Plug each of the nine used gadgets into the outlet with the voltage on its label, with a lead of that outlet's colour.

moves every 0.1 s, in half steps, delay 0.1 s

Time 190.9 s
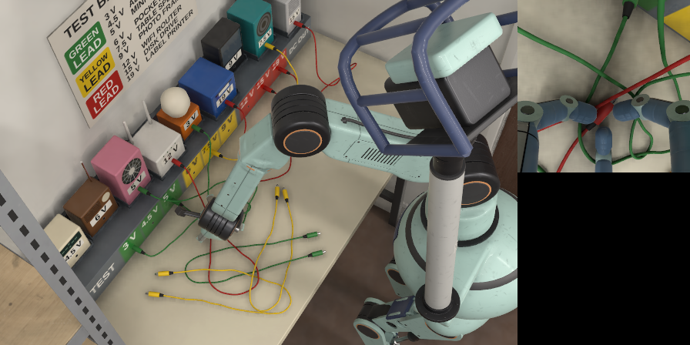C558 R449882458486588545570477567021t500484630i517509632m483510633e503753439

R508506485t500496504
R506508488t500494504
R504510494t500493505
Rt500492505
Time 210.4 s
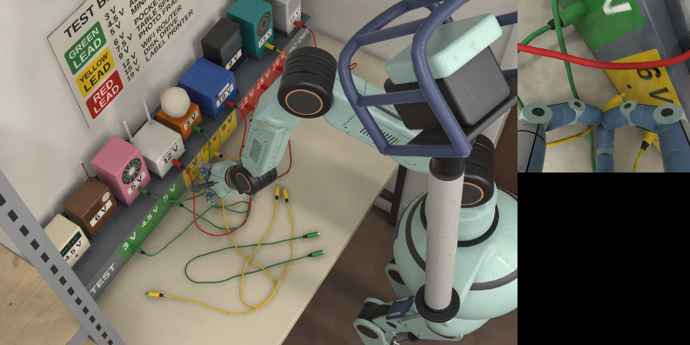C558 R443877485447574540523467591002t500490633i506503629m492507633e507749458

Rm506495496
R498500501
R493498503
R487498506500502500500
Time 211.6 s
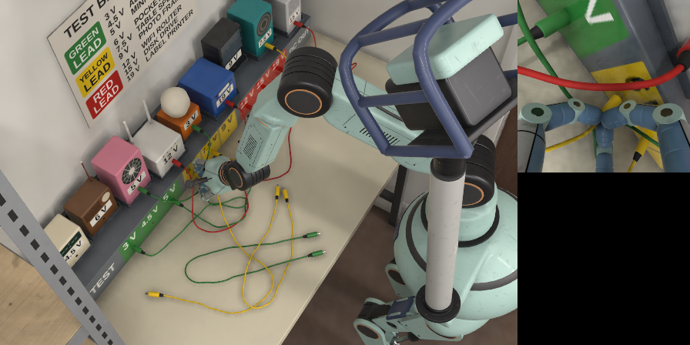C558 R440876488447574541523467591002t500490633i506503629m492506633e507750459

hold
hold
R497500504
R502500499
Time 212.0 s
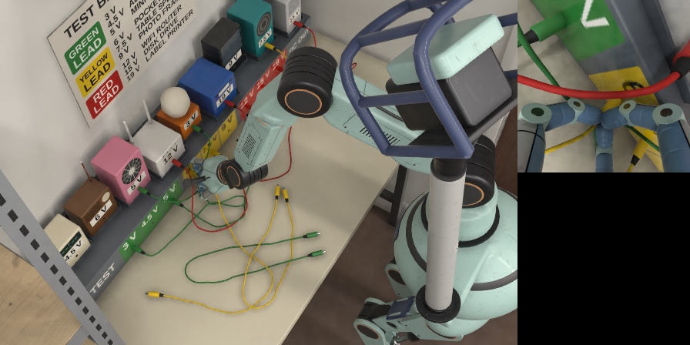C558 R439876489447575540523467591002t500490633i505503629m491506633e507750459

R504500498
hold
Rt500505497i499500500m506495495
hold
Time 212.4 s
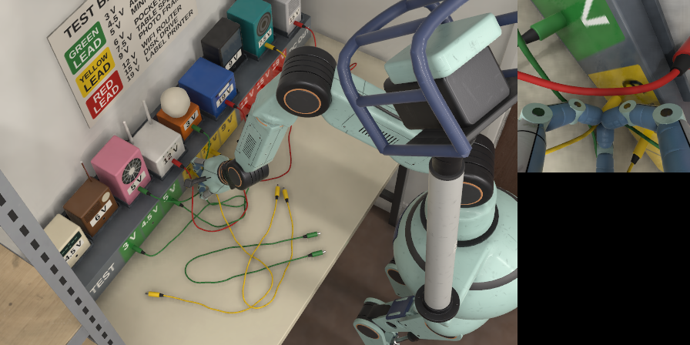C558 R439876489447574541523467591002t500490633i506503629m492507633e507750459

hold
Rt500501498i502501501m502496497
Rt500495499i507504502m496500498
Rt500491500i510506503m492502499
Rt500491501i509505502m491504500
Rm494503501
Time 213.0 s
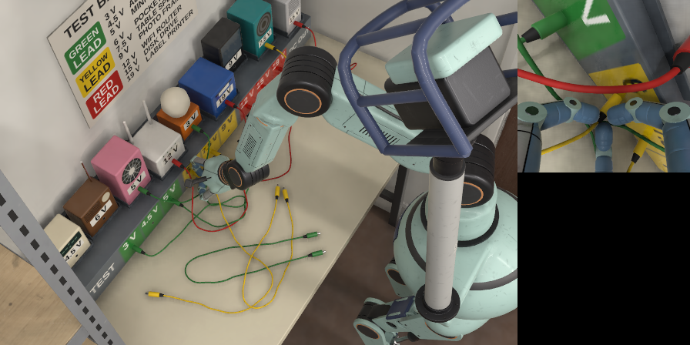C558 R439876488447574541523467591014t500484632i513507632m488507632e507750459

Rt500498500
Ri502501501
R500500500
R502500499i502501501
R503498496i502501501
R508492494i502501501
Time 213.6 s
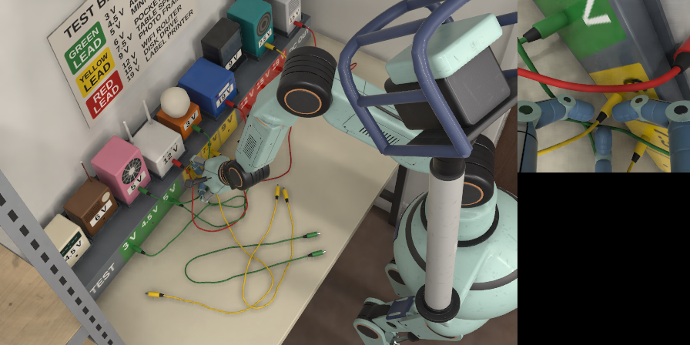C558 R440876488447574541523467591022t500481633i516509632m484509632e507750459

R512484492i501500500
R517472490i499500500
R521462483i499500500
R519456471499500498500
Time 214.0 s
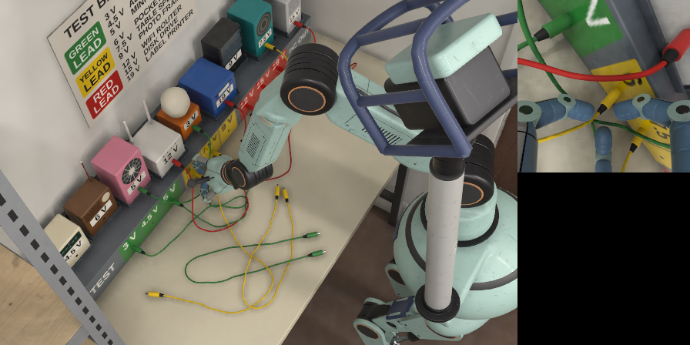C558 R443871486447574541523467591023t500481633i517510633m483509632e511744457

R514454460499498498500
R513448443499496498500
R509446431498494496500
R501452420498490496500
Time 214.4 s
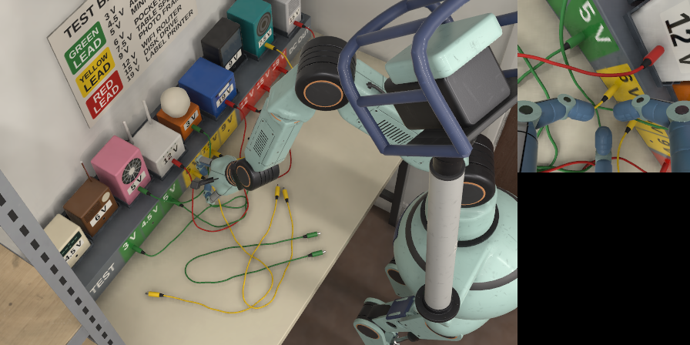C558 R446862477447575539522467592022t500481633i516510633m483509632e516737452

R491466411498490496500
R478482408498490496500
R469494408496488497500
R464500406496488497500
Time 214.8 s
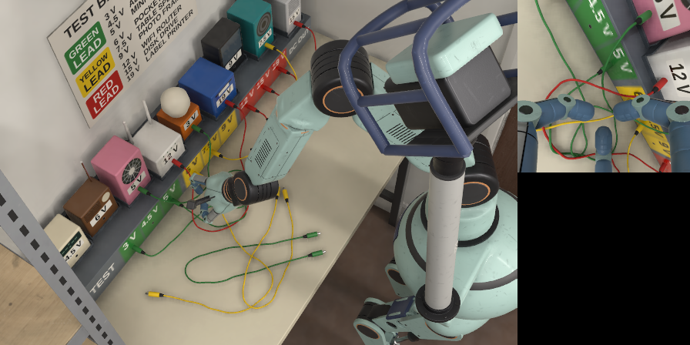C558 R444854458446576535514467594022t500481633i516510633m483509632e521731443

R462504407498488496500
R463506409497488495500
R463504405497488495500
R464504406496488497500
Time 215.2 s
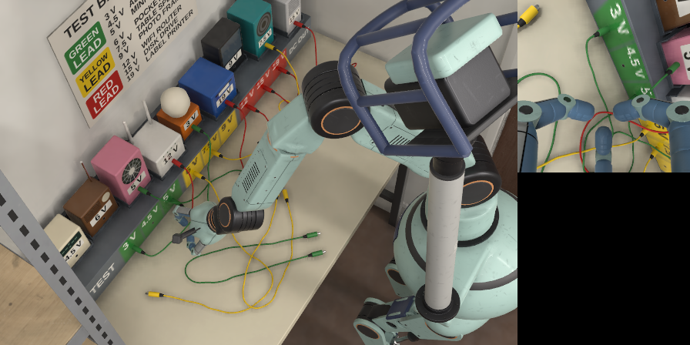C558 R436855438445579529505469595022t500481633i516510633m483509632e517734434

R463508409497488499500
R463518413498488496500
R466532419498488496500
R472548442497490499500
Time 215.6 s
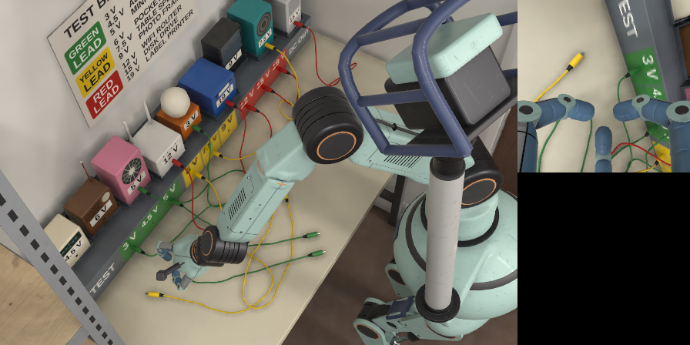C558 R427858415446581522494470595022t500481633i516510633m483509632e512743423

R480560467497492499500
R489560485499494498500
R495552498
R498528501
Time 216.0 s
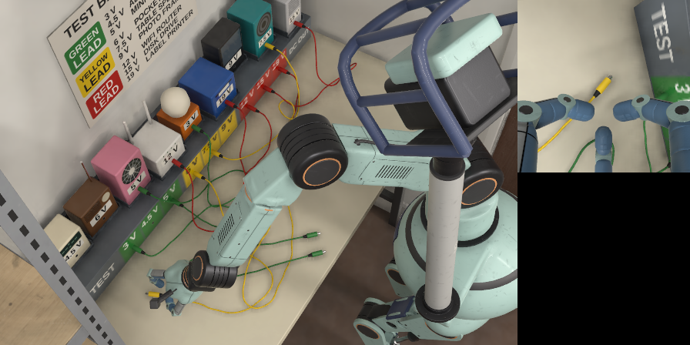C558 R423870408446582519489471595022t500481633i516510633m483509632e507751420

hold
R500500500
hold
hold
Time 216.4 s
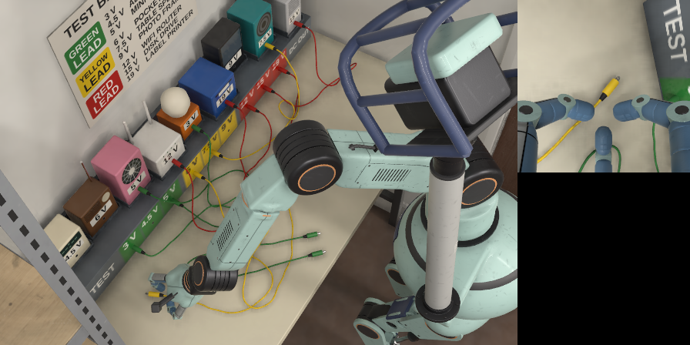C558 R423873408446582519489471595022t500481633i516510633m483509632e505753419

hold
R475520512
R452540521
R463544515
R487532504
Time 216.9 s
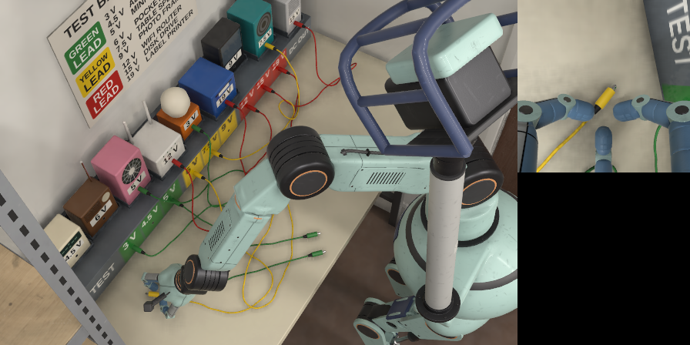C558 R417879411446582519489471595022t500481633i516510633m483509632e502759420

R500520500
R503514501
R500510500500498500500
Rt500505500i496497499m504498500
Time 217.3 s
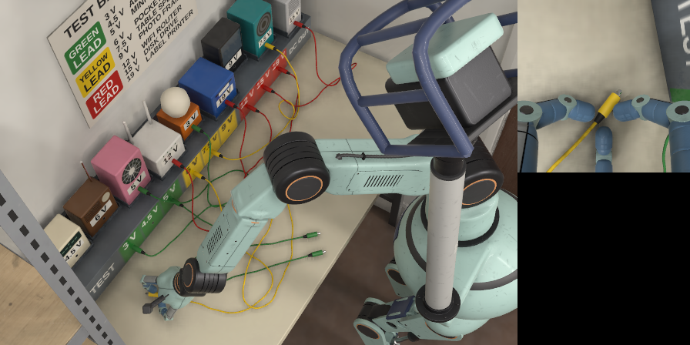C558 R416882411445582518489472595022t500482632i516510633m484510632e500763420

Ri496497500
Ri496497500
Rt500504500i496498500m503496500
Rt500504500i495498500m503496500
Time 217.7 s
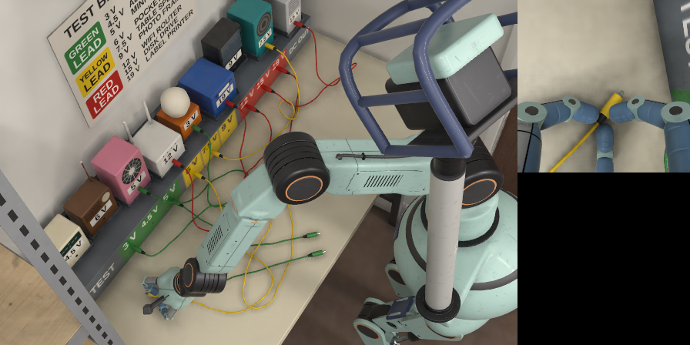C558 R416882411446582518488472595013t500486632i513507633m487509632e500763420

Ri495498500m503496500
R499506503t500504500i499500500m504497500
Rt500504500i501500500m500499500
Rt500501499i497498498m502499498
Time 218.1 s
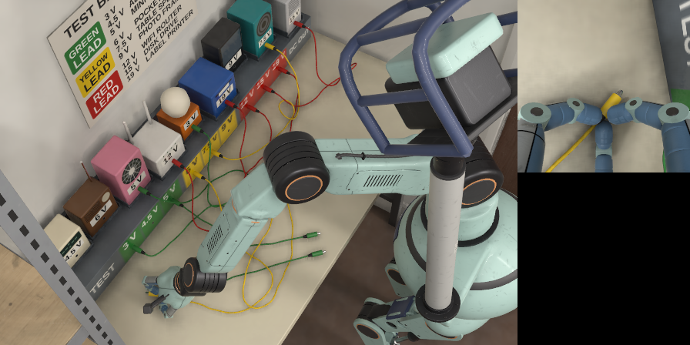C558 R416882411445582518488471595007t500489633i511507633m490506633e500763420

Rt500502497i494496496m504497496
R498504501
R498494501t500502498i495497498
R500484500t500503498
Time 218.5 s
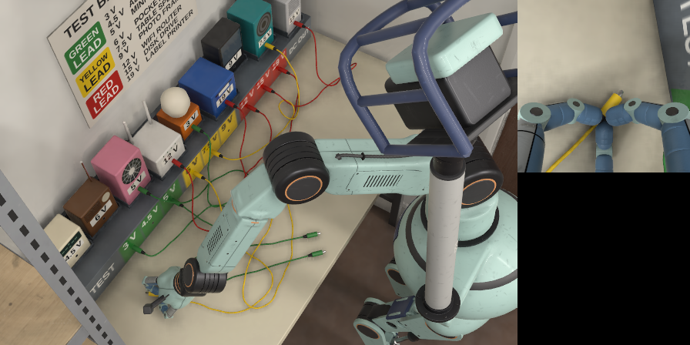C558 R416882411446582518488471595006t500489632i509505630m490506632e500763420

R500476500t500504497m505496496
R500472500t500502498m502497498
R500466500t500503499m503496498
R500464500t500503498i499499499
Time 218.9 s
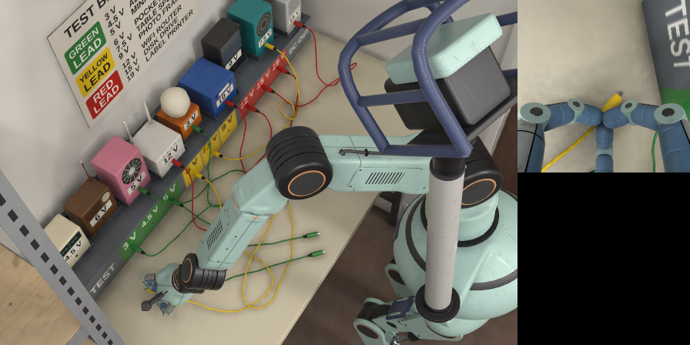C558 R416877411445582518488471595003t500489632i507504630m491506632e501759421

R500476500
Ri498499499m505497497
hold
hold
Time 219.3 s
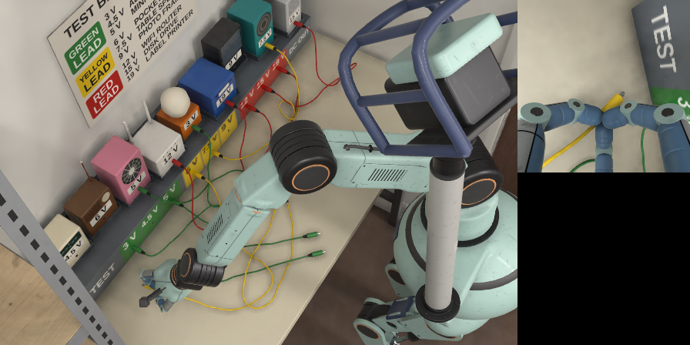C558 R416873411445582518488471595002t500490632i506504629m492506632e503756421

R498476514499506503500
R496450529496510506500
R492434544495514507500
R486430555495518509500
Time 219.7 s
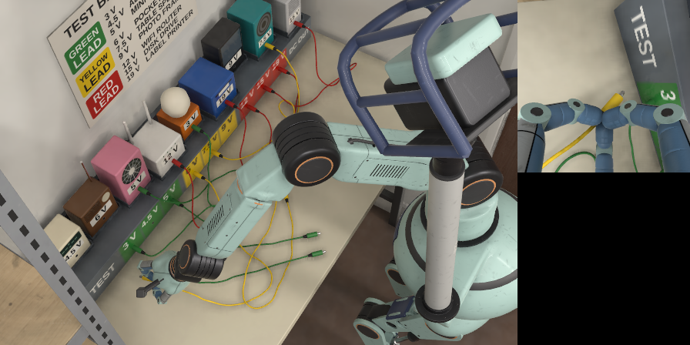C558 R415864417444580520496473596002t500490632i506504629m492506632e506750425

R484434563496522511500
R477442568496522511500
R461468567496520511500
R446494563496520511500
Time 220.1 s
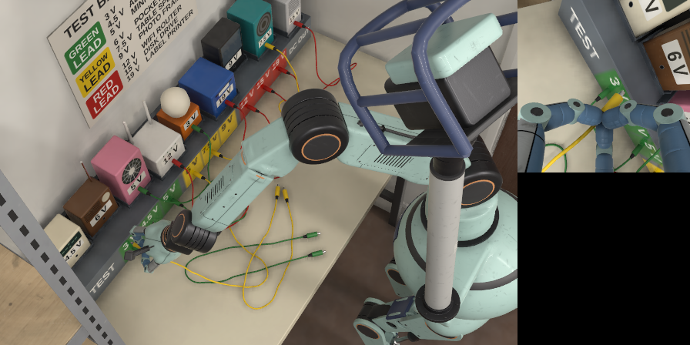C558 R410852432441576526513477596002t500490632i506504629m492506632e508745431

R442518550498516510500t500504498i498499500
R447524537499512507500
R457522530500506504500i497498499m506496496
R467516520t500505497i496498498m507495495
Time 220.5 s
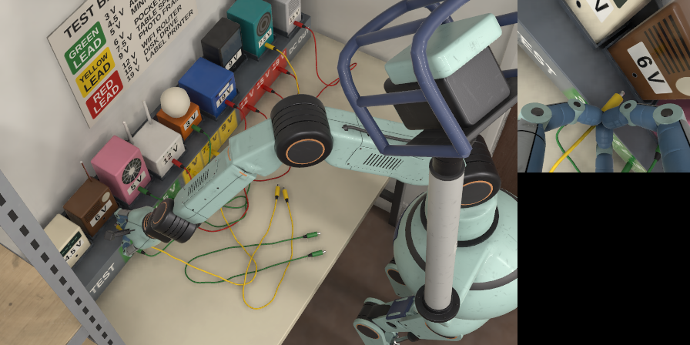C558 R399856440440574531523479595002t500490632i506504630m491506633e503753433

R481508511i497498498m506496495
R493502503t500504497i498499499m505496496
hold
hold
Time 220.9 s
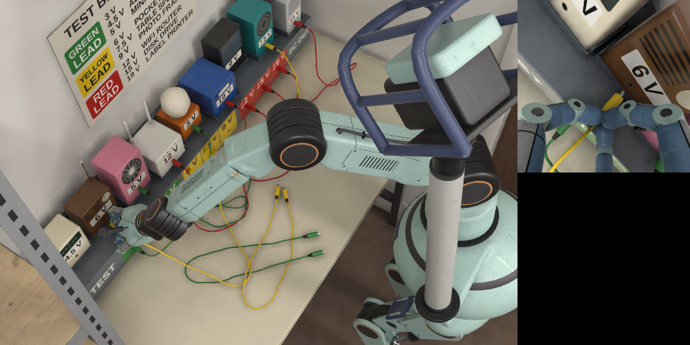C558 R396857442440574531523479595002t500490633i505503630m492506633e501757435

R492500506500502500500
R484500512
R485504511500502500500
R489504510
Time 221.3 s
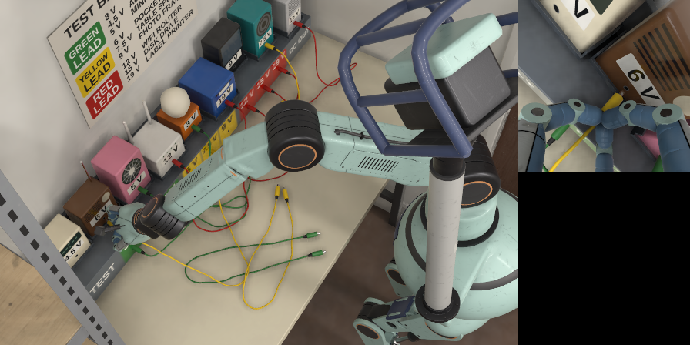C558 R393857444440574531524479595002t500490633i505503630m492506633e500759435

R491500509
R490498507
R490498507
R488498508t500505497i497498499m506496495
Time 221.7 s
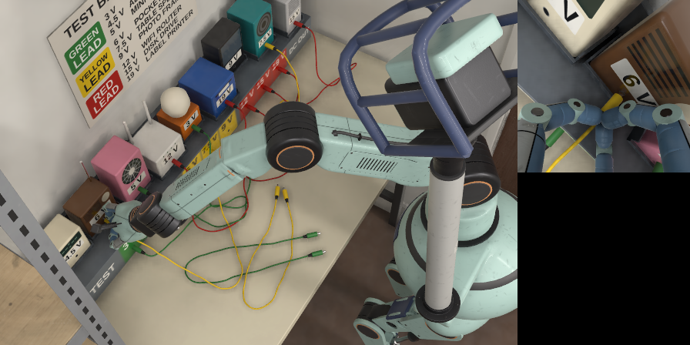C558 R391857445440574531524479595002t500490633i505503630m491505633e499761436

R485498511t500506496i497498498m507495494
R485500511i496498498
R489500510m509496494
Ri497498499
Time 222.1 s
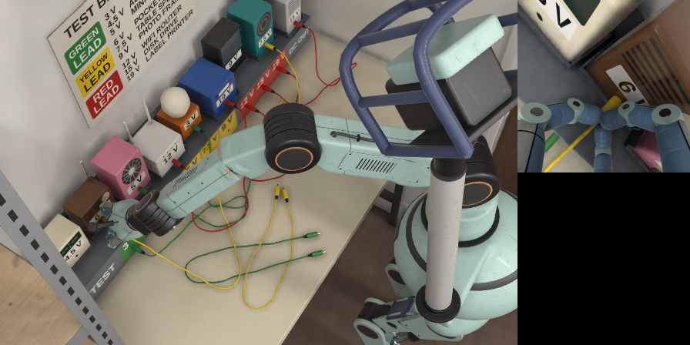C558 R390857446440574531524479595002t500489633i504503629m490505633e498762436

R501500502
R507500497
R507502497
Rt500505497i499499499m506496495
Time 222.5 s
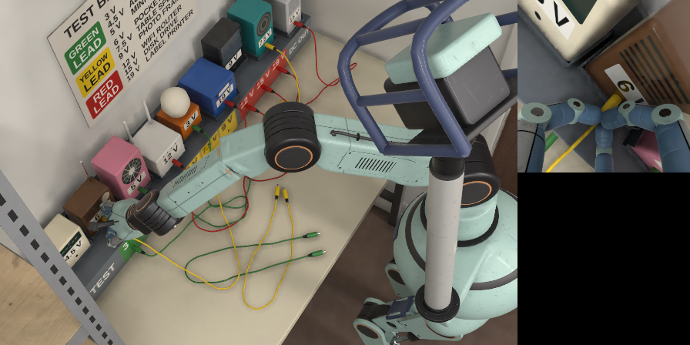C558 R390857446440574532524479595002t500490633i505503630m491506633e498761436

Ri498499499
Rt500505497m507495495
R502500499t500505496i497498498
Rt500502497i500500499m503497496
Rt500496499i506504502m497501498
Rt500491501i510506503m492503500
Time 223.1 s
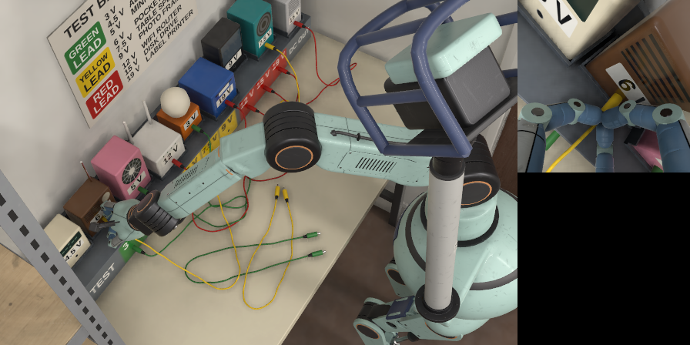C558 R391857446440574532524479595003t500489632i506504630m492506632e499761436

Rt500491501i510506503m491504500
hold
R500500500m497501500
hold
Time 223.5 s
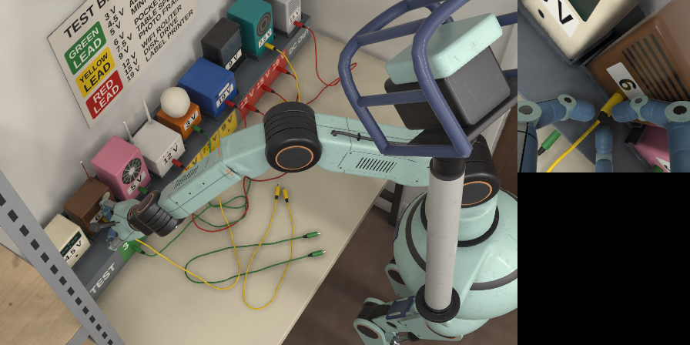C558 R391857446440574531524479595022t500481633i516509633m483510632e499761436

hold
R502500499
R505498496
R508492494
R512484492
R517472490
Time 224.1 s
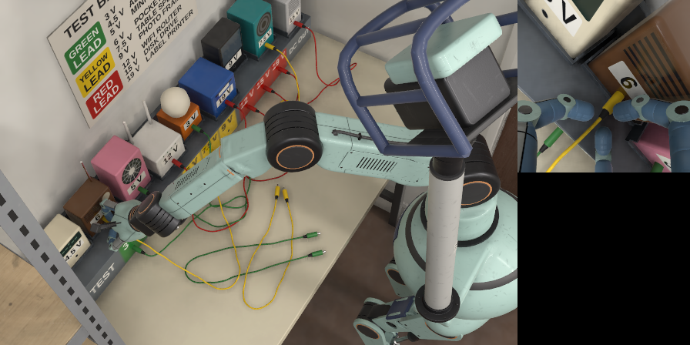C558 R392856445440574532524479595022t500481633i516510633m483509632e500759435

R524462486500502500500
R542472482500506500500
R561482480501512497500
R578486478501522497500
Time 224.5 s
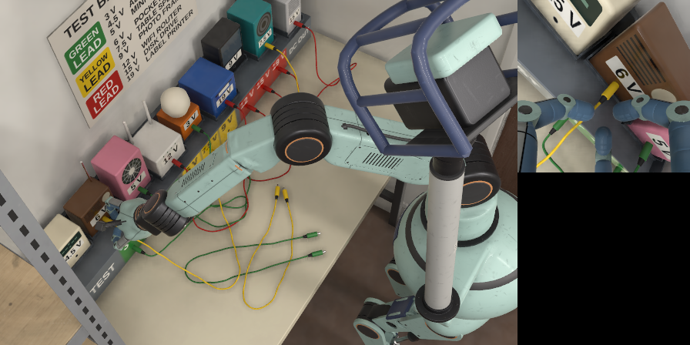C558 R398850442440573533526479594022t500480633i516510633m483509632e504752434

R586486477500532496500
R591488481499538494500
R588494489499540494500
R585500502501540493500
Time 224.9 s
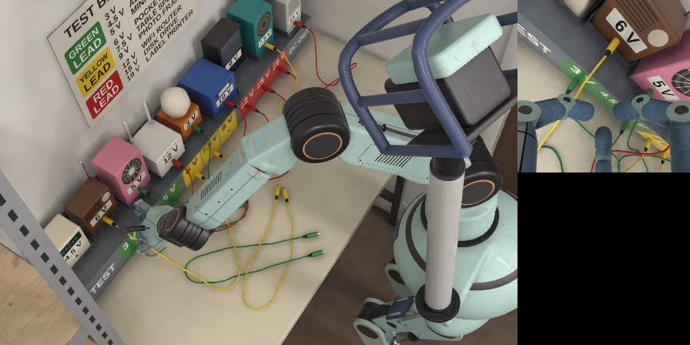C558 R419847438452575546547478585022t500480633i516510633m483509632e511742428

R579506513499538494500
R573512523499538494500
R570516531499540494500
R565520533499538494500
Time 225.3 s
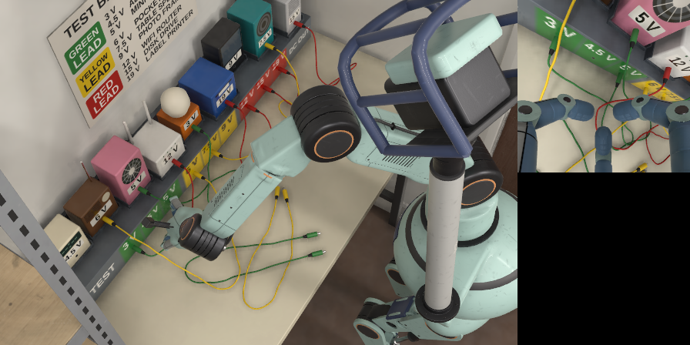C558 R434848441467577555566477571022t500480633i516510633m483509632e513740427

R564522536497538495500
R565520538497540495500
R563520539497538495500
R563520539497538495500
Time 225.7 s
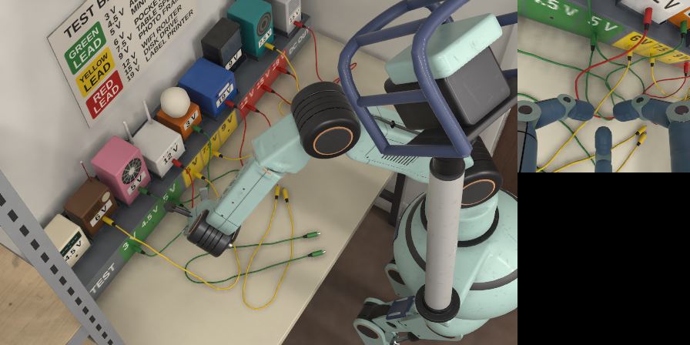C558 R449852449487578561583475550022t500480633i516510633m483509632e513739429

R563520539497538495500
R564520541496538495500
R566520541496536497500
R567522543496536497500
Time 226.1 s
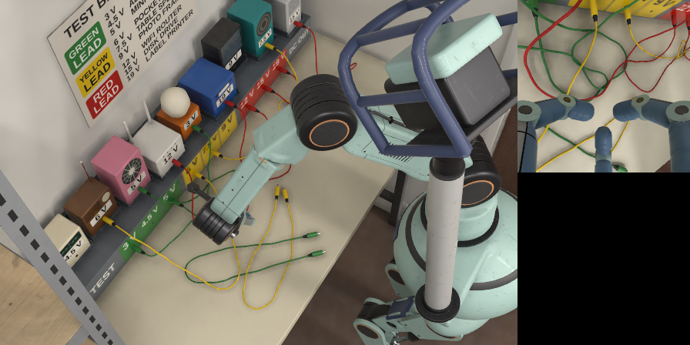C558 R466857458509580559594474522022t500480633i516510633m483509632e513739435

R567528543496536495500
R564540541496536497500
R553550537496532497500
R534554526496524497500
